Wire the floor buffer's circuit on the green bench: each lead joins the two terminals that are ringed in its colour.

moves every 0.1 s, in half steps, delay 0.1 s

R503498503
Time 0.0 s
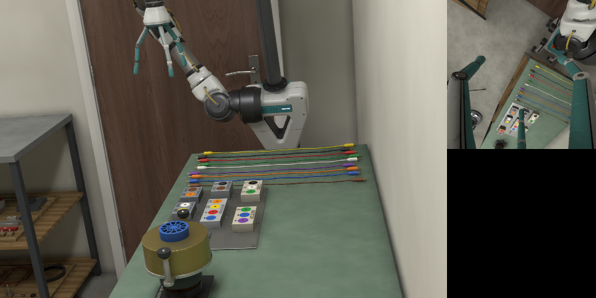C518 R441584747500600500598500481175t500404700i583548700m417548700e437555825

R503496503
R503490506e499494501
R503480506e503482506
R505470507499500501500e506470508
R505462507e505458510
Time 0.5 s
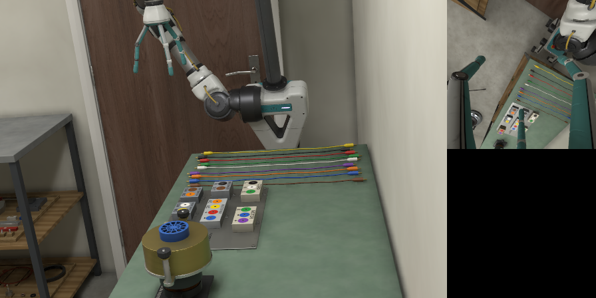C518 R441583747500600500598500481175t500404700i583548700m417548700e437554826

R505454507e505450510
R504446504e502442507
R504438504497500500500e500438506
R503432503e500436503
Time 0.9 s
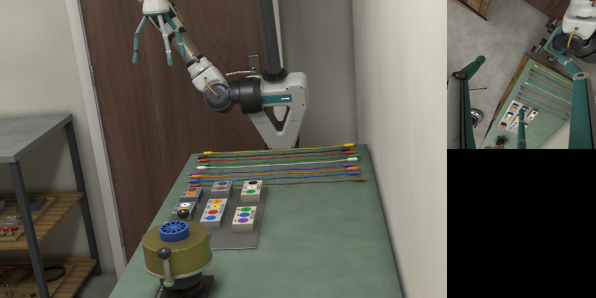C518 R442575748500600500598500481175t500404700i583548700m417548700e439546828

R503434503e499438501
R503440503e497440500
R503444500e494442500
R501442501e496442502
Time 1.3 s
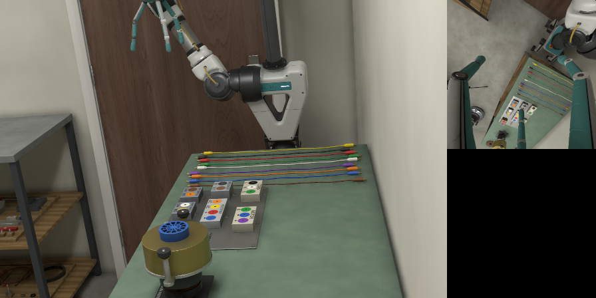C518 R442564748500600499598500481175t500404700i583548700m417548700e440535829

R503444503e496444502
R503446503e496444502
R504448501e494446500
R503444500e494446500
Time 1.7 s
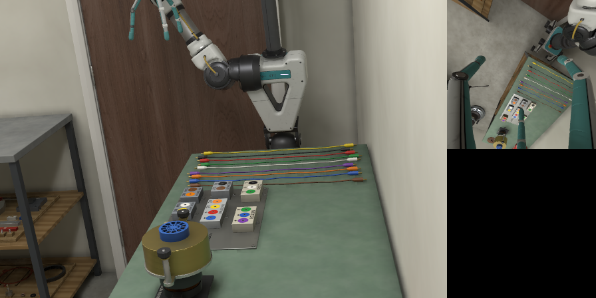C518 R442555748500600499598500481175t500404700i583548700m417548700e440525829

R503446500e494446500
R503446500e494446500
R503448500e494446500
R503446500e494446500
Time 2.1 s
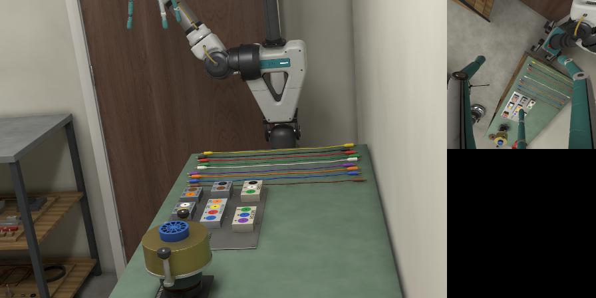C518 R442546748500600499598500481175t500404700i583548700m417548700e440515829

R503446500500500500500e494446500
R503446500e494446500
R503444500e496446499
R503444500e496448499
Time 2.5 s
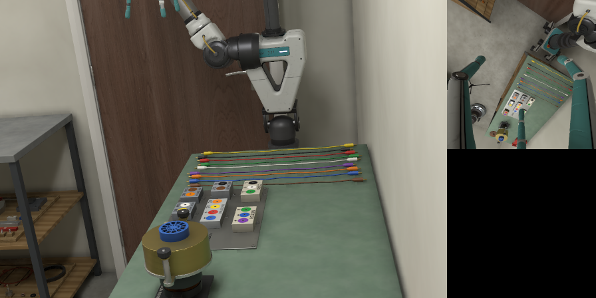C518 R442537748500600499598500481175t500404700i583548700m417548700e440505829

R504446501e496448499
R504448501e494450500
R504450501e493450499
R503446500e494450497
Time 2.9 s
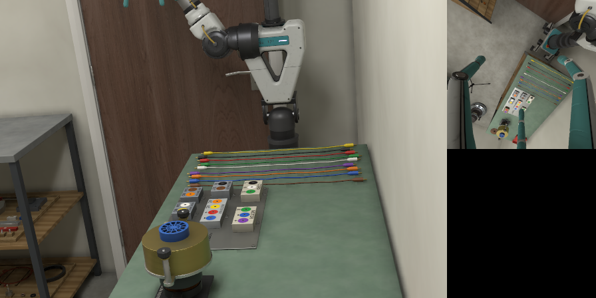C518 R442529748500600499598500481175t500404700i583548700m417548700e441496829

R503448500e494450497
R503446500500500500500e494450497
R503448500e493450499
R503444500e494448497
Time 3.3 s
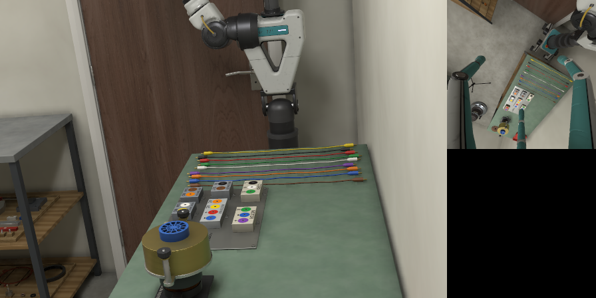C518 R442520747500600499598500481175t500404700i583548700m417548700e441487829

R503446500e494448497
R503448500e494450497
R504450501501500501500e493452499
R504448501e494450497
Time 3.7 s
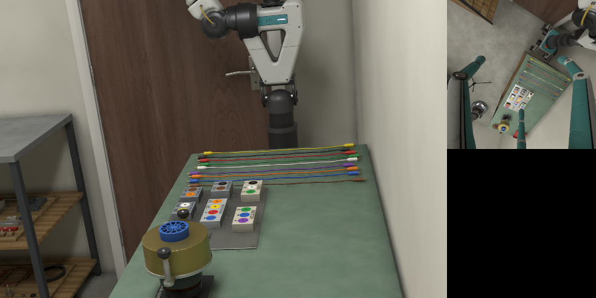C518 R441512747500600499598500481175t500404700i583548700m417548700e441478828

R504446501e496450499
R503448500500500500500e494450500
R501446501e493450502
R501448501e492450503
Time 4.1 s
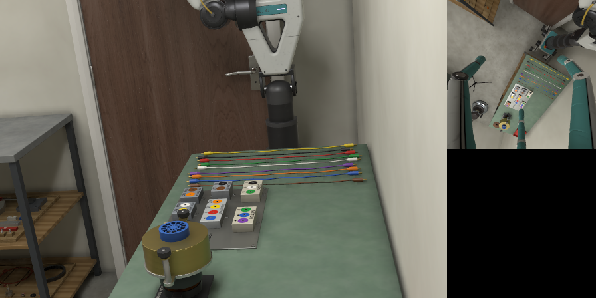C518 R442503747500600500598500481175t500404700i583548700m417548700e441469828

R501452501e490452505
R504460501e489456503
R504468501e492468503
R504478501e493480502
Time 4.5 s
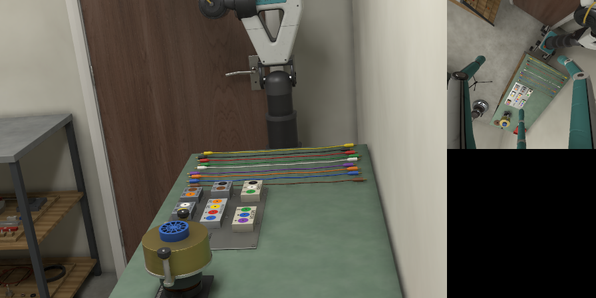C518 R441496747500600500598500481175t500404700i583548700m417548700e440460828

hold
hold
hold
R504502501t500502500i498499500m502499500e486508501
R506510500t500508500i493496500m507496500e479512499
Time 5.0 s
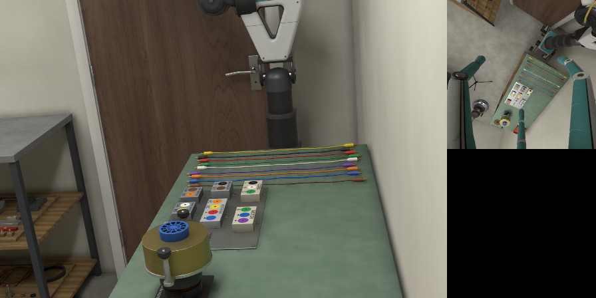C518 R441494746500600500598500481175t500404700i583548700m417548700e440457828

R506510500t500512500i490494500m510494500e479512499
Rt500511500i490494500m510495500
Rt500511500i491495500m509495500
Rt500511500i490495500m509495500
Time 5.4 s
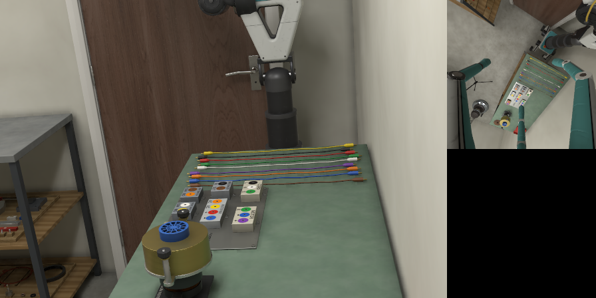C518 R441496746500600500598500481152t500417700i571541700m429541700e438459828

Rt500511500i491495500m509494500
Rt500511500i491495500m509494500
Rt500511500i491494500m509494500
Rt500511500i491494500m510495500
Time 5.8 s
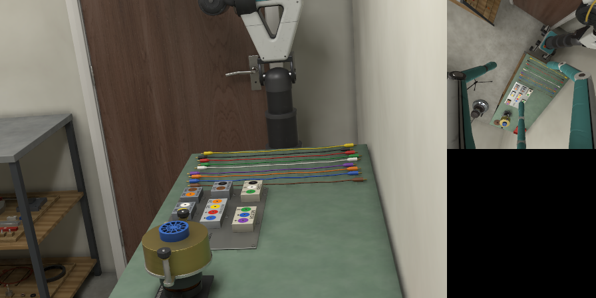C518 R442496746500600500598500481125t500432700i560535700m440534700e438459828

R507494504t500511500i490494500m510495500
Rt500511500i490495500m510495500
Rt500511500i490495500m510494500
Rt500512500i490494500m510494500
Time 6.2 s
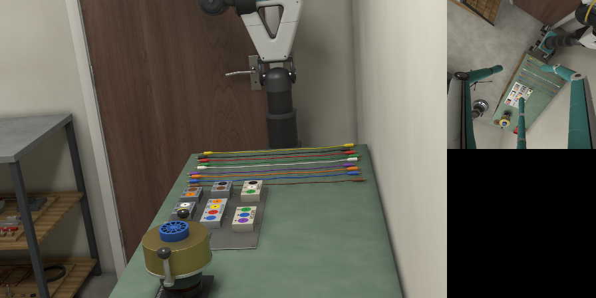C518 R442495746500600500598500481096t500447700i547527700m452528700e438458828

Rt500512500i490494500m510494500
Rt500512500i490494500m510494500
Rt500512500i489494500m510494500
Rt500512500i489494500m511494500
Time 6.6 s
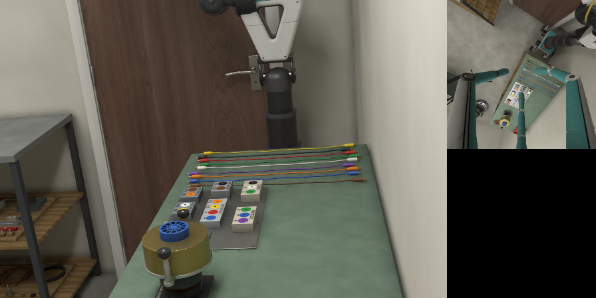C518 R442495746500600500598500481066t500462700i535520700m465520700e438458828

R503498503t500513500i489494500m511494500
R501502501500498497500t500513500i489494500m511494500
R499508501500496494500t500506500i489493500m511493500e486510503
R496516499498494490500t500506500i495497500m505497500e483514506
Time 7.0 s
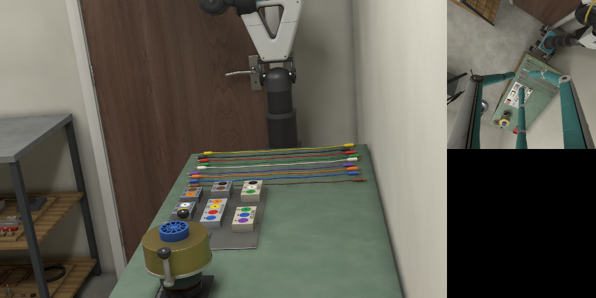C518 R442496746501600500598499481034t500479700i521513700m479513700e438459828

R490522496497492486500i496497500m505497500e481516509
R488530495496492483500t500512496i488493495m512493495e474520511
R486536492495490479500t500501500i498499500m502499500e469522513
R484544491492488476500e465526514
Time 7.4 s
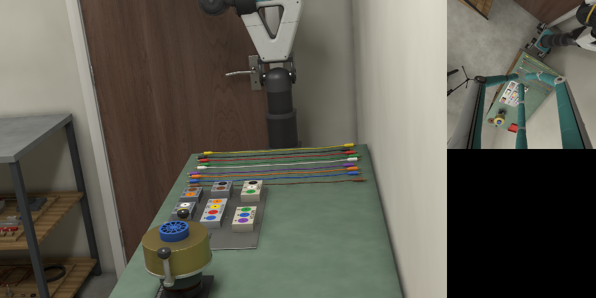C518 R441500745509600499599491486011t500488698i510506697m490506697e436460829

R481550488490486472500e461532516
R481556488487486469500e457536517
R478562485484486467500e454540517
R478568482483486462500e453546519
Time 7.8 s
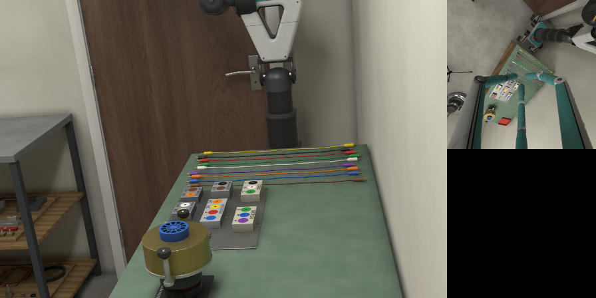C518 R438509743526597495596474494021t500483700i515509700m485509700e430465831

R478574480480488460500e450550519
R479580478476490459500e447556519
R479584475471492457500e446560521
R478590474468496455500e446566521
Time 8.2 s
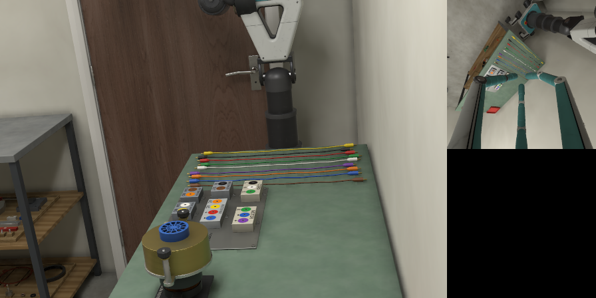C518 R435521738548587486588452506021t500483700i515509700m485509700e423472834

R478598471467500453500e444572519
R475606468466504455500e446576518
R473614467466510458500e446582518
R473624467464516459500e447586516
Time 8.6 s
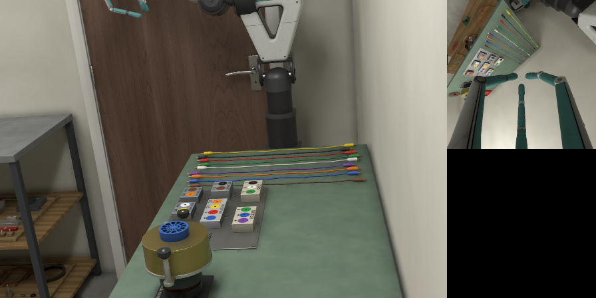C518 R432536732569566472572432517021t500483700i515509700m485509700e414483838

R475636468467524462500e450592516
R476650473472528463500e452594513
R481666477476534467500e456598509
R484682479480540471500e459602506
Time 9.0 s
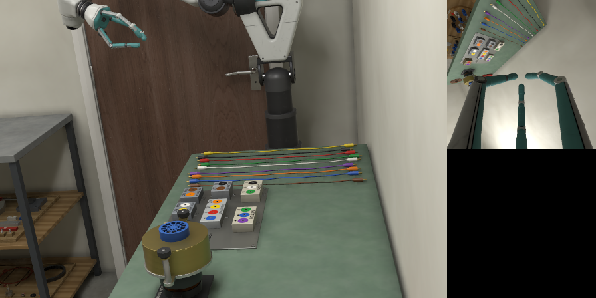C518 R428558725577542452557421522021t500483700i515509700m485509700e406497840

R489698476489550474500
R489698462499560477500
R482676440511568480500
R474636419522570479500
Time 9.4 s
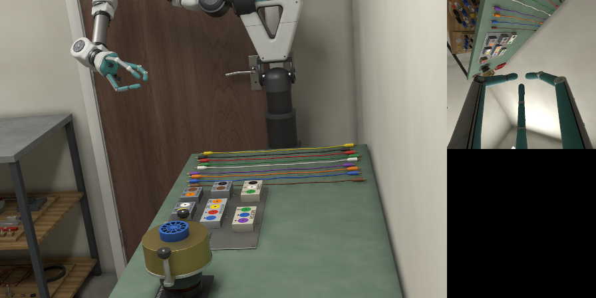C518 R424590717566526429548413512021t500483700i515509700m485509700e399515841

R472594406530568476500e484584491
R475562403537562472500e488574486
R486538409541556467500
R504524419547550461500
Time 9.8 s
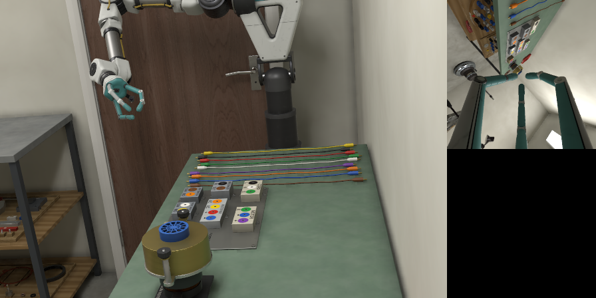C518 R418607701540532414533407481021t500483700i515509700m485509700e396530840

R530514435552542458500
R556508454556534454500
R580498473560530447500
R599482493565530432500
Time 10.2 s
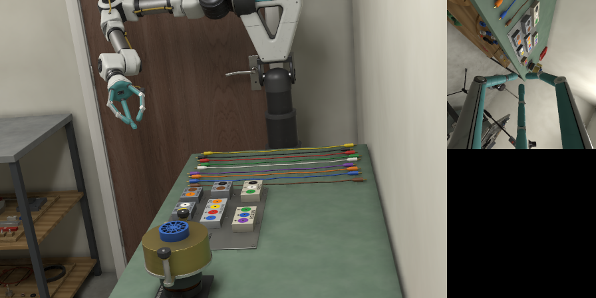C518 R421611690530548418502413450021t500483700i515509700m485509700e395538835

R598462506568538421500
R574446511566546417500
R541448505562554418500
R518470495562556424500e496512466
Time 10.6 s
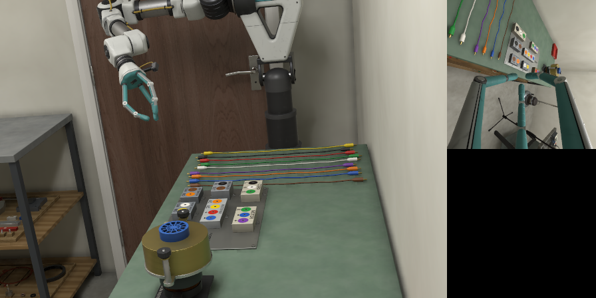C518 R435606691538562431455447428021t500483700i515509700m485509700e394542830

R518510487567546439500e496526436
R535548483569522460500e497528400
R553572489566494482500e502512371
R564574499561474499500e509500361
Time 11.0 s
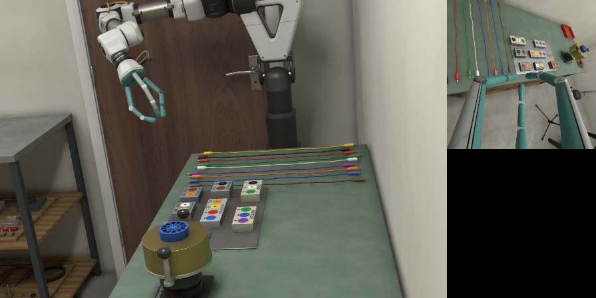C518 R440609690546571447429494430021t500483700i515509700m485509700e394545821

R565560509554462509500e516488362
R562544519550456514500e523482366
R553528525546454515500e530482373
R547516532545454517500e534476384
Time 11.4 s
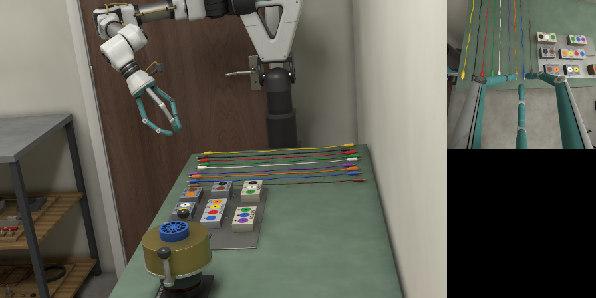C518 R450621694551584482444516419021t500483700i515509700m485509700e396545799

R540504537542456517500e538470391
R533494544542456517500e540464401
R529486548540458515500e542462408
R525480553540460515500e545460416
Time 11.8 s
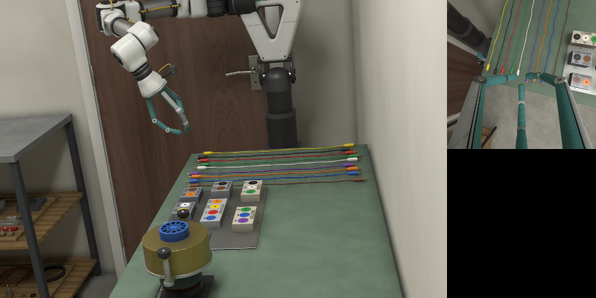C518 R456622702543589516464533413021t500483700i515509700m485509700e402540780

R519476553537462515500e544458426
R515472555536464514500e543462433
R511468553533466514500e540466442
R506470549532470513500e539468449
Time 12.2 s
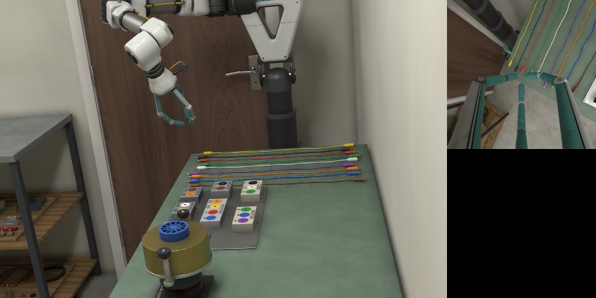C518 R458619712529585543480549415021t500483700i515509700m485509700e409533767

R503470544529474513500e536472455
R501470537526478510500e532476462
R501472531522482509500e526482472
R500476527517486508500e520486478
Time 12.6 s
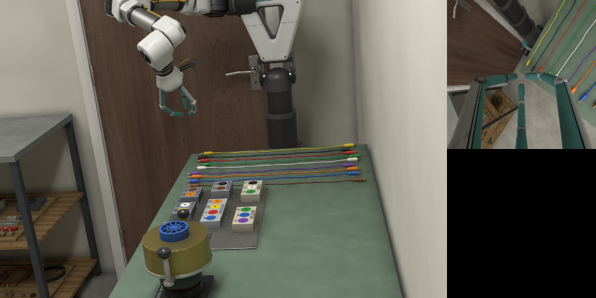C518 R457614721516579560488562422021t500483700i515509700m485509700e415527760

R499480521513490507500e516488482
R501484514510492504500
R502490507506496503500
hold
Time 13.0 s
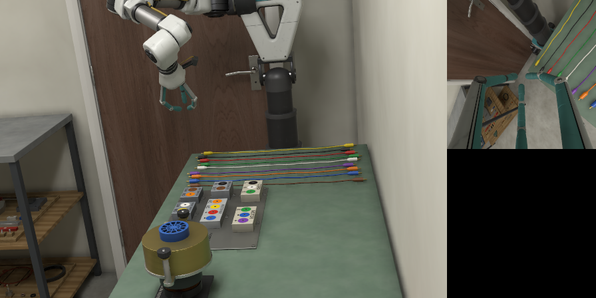C518 R456610724509574566491567426021t500483700i515509700m485509700e418524757

hold
R503498503
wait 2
B500498500
B500493502
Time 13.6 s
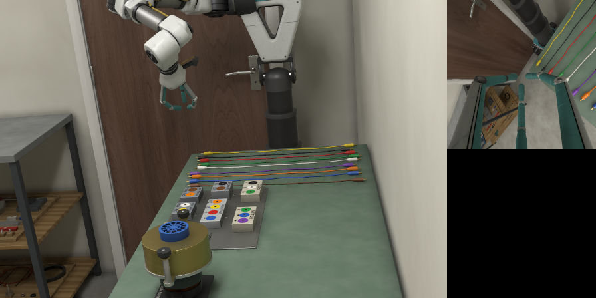C518 R456610724509574567491568427021t500483700i515509700m485509700e418524756

B500486504
B500478506
B500470508
B500463510
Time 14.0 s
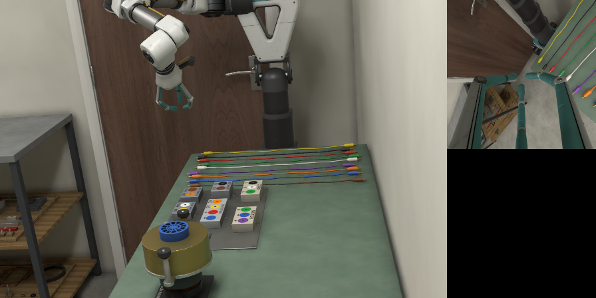C518 R452610724508574567491568427021t500483700i515509700m485509700e413524756

B500457512
B500452513
B500447514
B500442516
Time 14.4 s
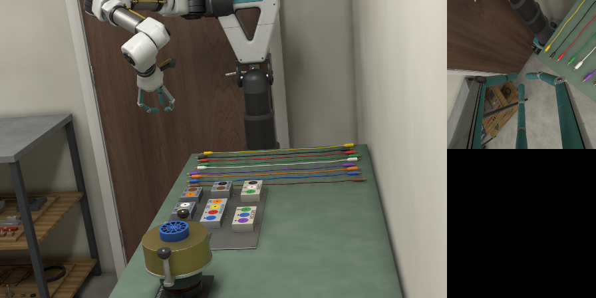C518 R436610725505574567494568427021t500483700i515509700m485509700e398525755

B500438517
B500435518
B501433518
B501431519
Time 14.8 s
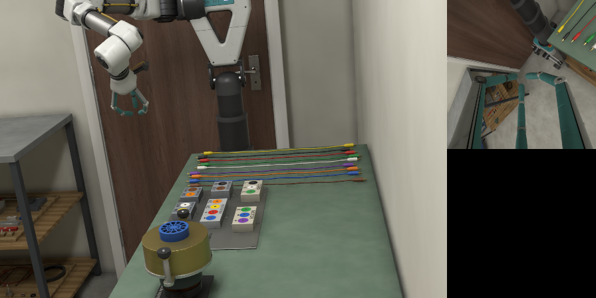C518 R414610725502574568498568426021t500483700i515509700m485509700e376525753

B500430519
B500431519
B501432518
B501434518
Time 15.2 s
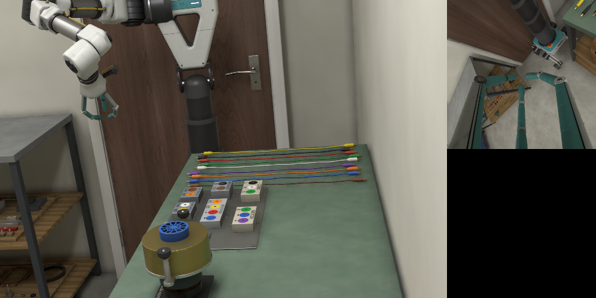C518 R390610723499574568502568426021t500483700i515509700m485509700e351524749

B500437517
B500441516
B500445515
B500449514
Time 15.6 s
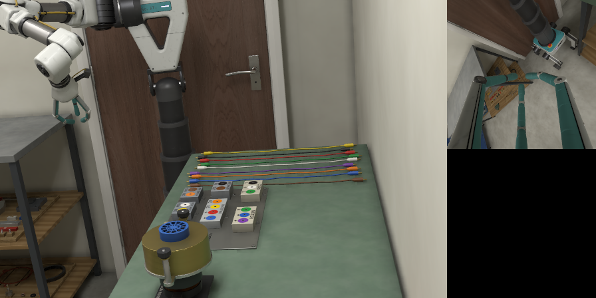C518 R369610720495574567506568426021t500483700i515509700m485509700e328524744

B500455512
B500462510
B500469509
B500475507
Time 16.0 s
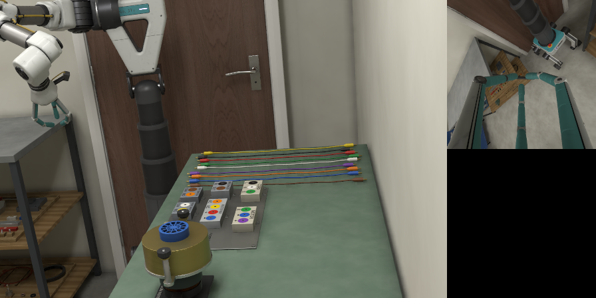C518 R354611717493574567508568427021t500483700i515509700m485509700e312524740

B500483505
B500491502
B500496503
B502496511
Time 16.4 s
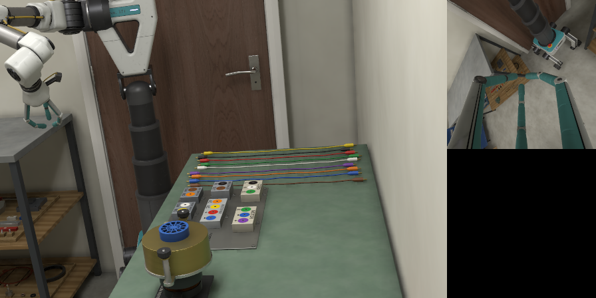C518 R349610716492574567509568427021t500483700i515509700m485509700e306524737

B505492524
B509486537
B511481549
B514477559
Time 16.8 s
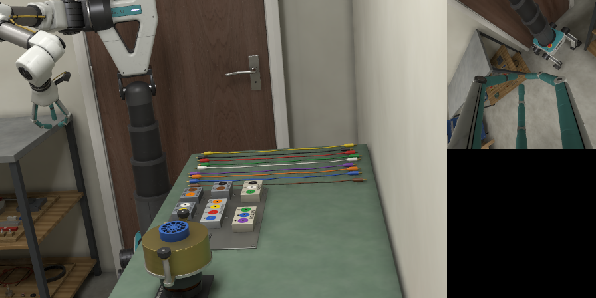C518 R356610709486574566515568428021t500483700i515509700m485509700e308524729

B516475568
B518474574
B518474577
B518474577
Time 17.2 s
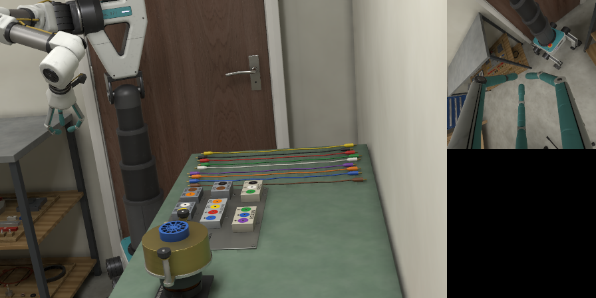C518 R369611692474574562529568432021t500483700i515509700m485509700e318525704

B518474576
B517475572
B516477565
B513480556
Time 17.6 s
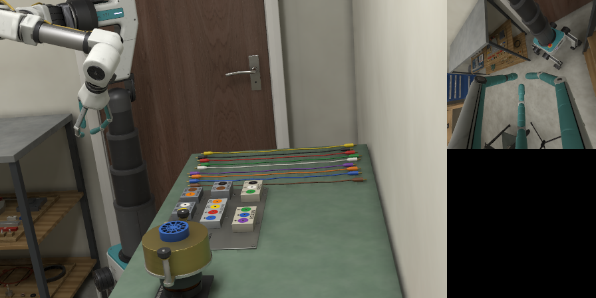C518 R389610679460574555543568440021t500483700i515509700m485509700e337524679

B510483546
B507488534
B505493520
B502497509
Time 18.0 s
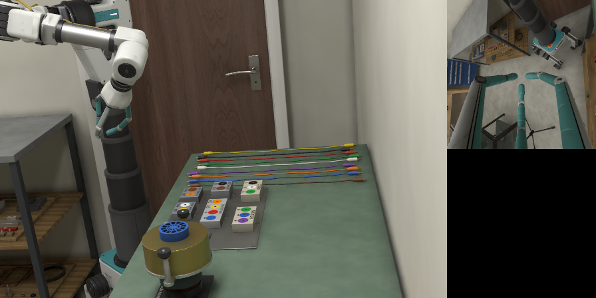C518 R401610673454574550550568446021t500483700i515509700m485509700e352524665

B500497508
B501493516
B502487527
B503481538
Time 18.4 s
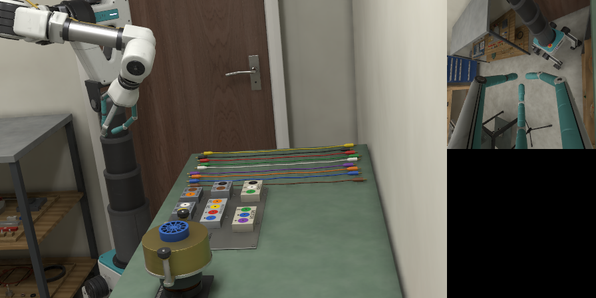C518 R405610673452574547552567448021t500483700i515509700m485509700e355524662

B504477548
B506473557
B507471565
B507468571
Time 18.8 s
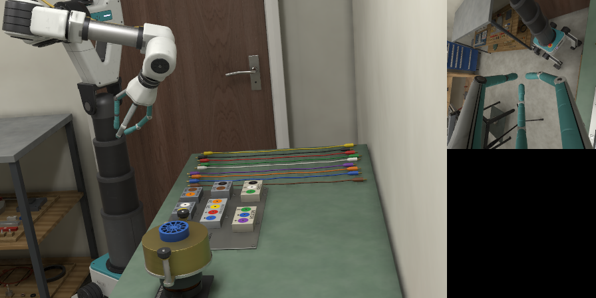C518 R416610668446574540560568457021t500483700i515509700m485509700e367525652

B508467576
B509465579
B509464581
B508464581
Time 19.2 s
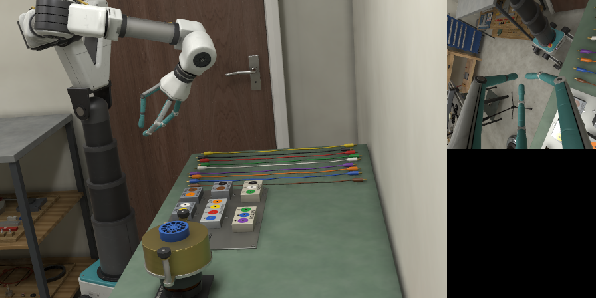C518 R435610666438574527568568471021t500483700i515509700m485509700e391524640

B508464580
B508465577
B508467573
B507470568
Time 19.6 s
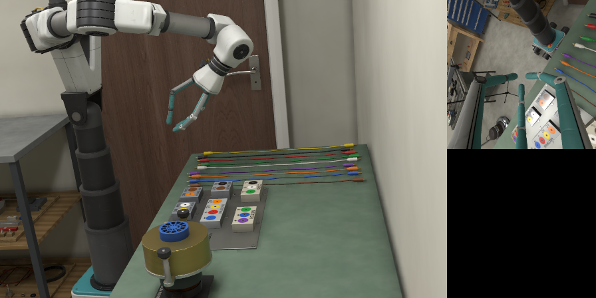C518 R455610669433574512573568488021t500483700i515509700m485509700e418524633

B506473561
B505477553
B504481543
B503485533
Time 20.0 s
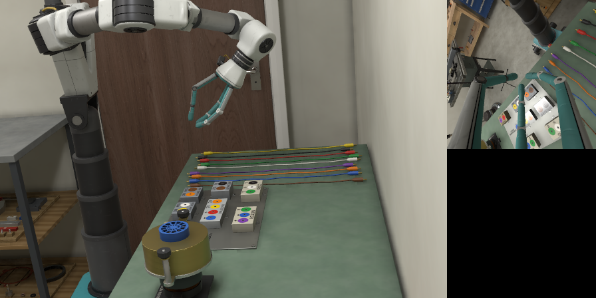C518 R469610674432574500574568500021t500483700i515509700m485509700e441524632

B502489523
B501494512
hold
hold
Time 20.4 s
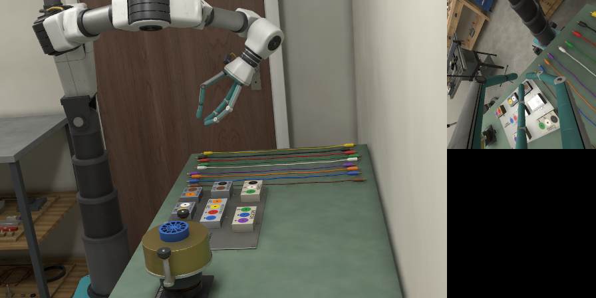C518 R474610676432574496573568505021t500483700i515509700m485509700e450524633

hold
hold
hold
R497502500
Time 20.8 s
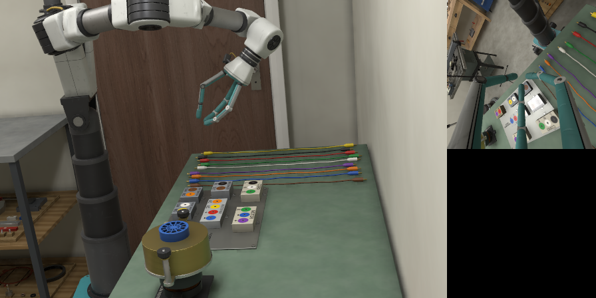C518 R474610676433574496574568504021t500483700i515509700m485509700e449524633

R496518502
R496544504
R495582506500498500500
R495614509e521556519
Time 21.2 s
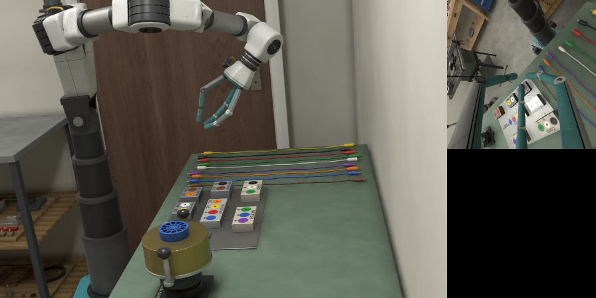C518 R473615676432574496574568504021t500483700i515509700m485509700e450526633

R493632510500496500500
R493634510
R495614509498498509500
R497590506498498517500
